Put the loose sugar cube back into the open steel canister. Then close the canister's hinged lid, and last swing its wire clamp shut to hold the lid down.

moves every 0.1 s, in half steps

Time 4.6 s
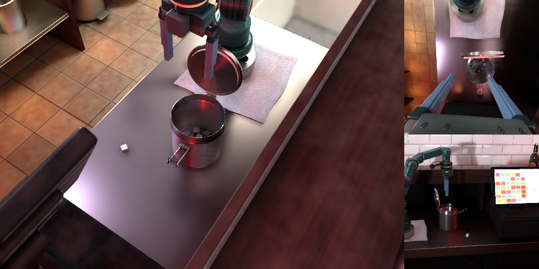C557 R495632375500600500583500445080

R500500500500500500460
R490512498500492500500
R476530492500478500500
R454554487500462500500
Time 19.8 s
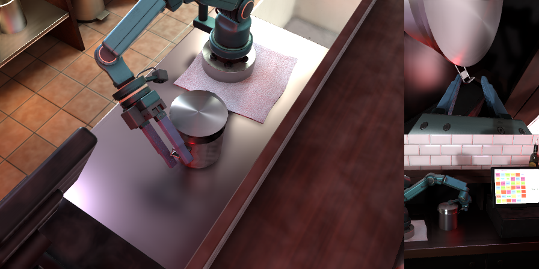C557 R493661339556559442555421473047

R512478526
R512482526
R512486526
R510490522
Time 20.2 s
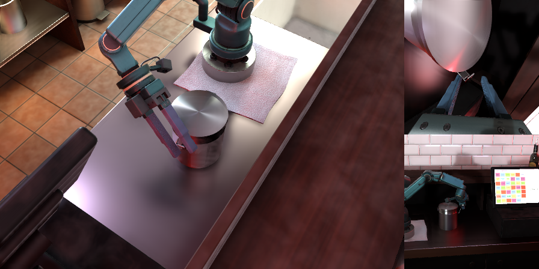C557 R494657343555559442555421473047

R510494518
R508498516
hold
R502500506
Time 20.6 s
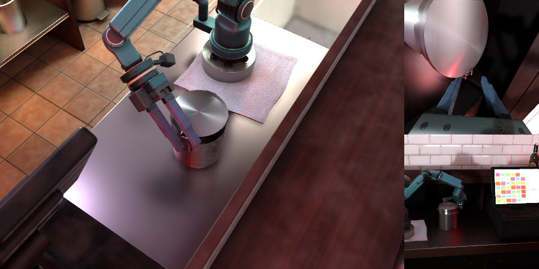C557 R496657346556559442555421473046

hold
hold
R484488504
R466474506500500500534
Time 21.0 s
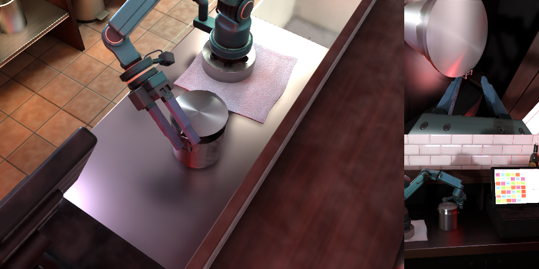C557 R495656346556559442555421473046

R444458511
R432452511
R436456513
R448466511
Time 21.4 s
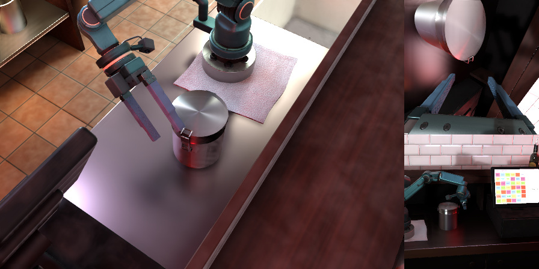C557 R485649348556559442555421473080

R468478506
hold
hold
hold
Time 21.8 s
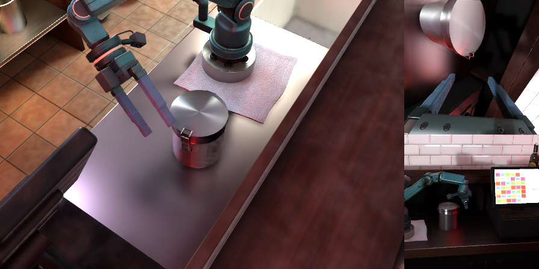C557 R482647349556559442555421473080

hold
hold
hold
hold
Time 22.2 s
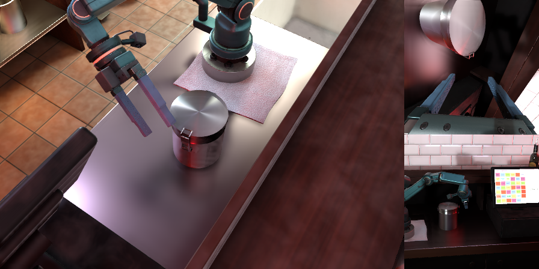C557 R482647349556559442555421473080

hold
hold
hold
hold
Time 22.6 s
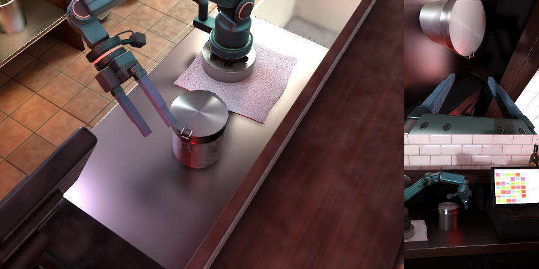C557 R482647349556559442555421473080

done
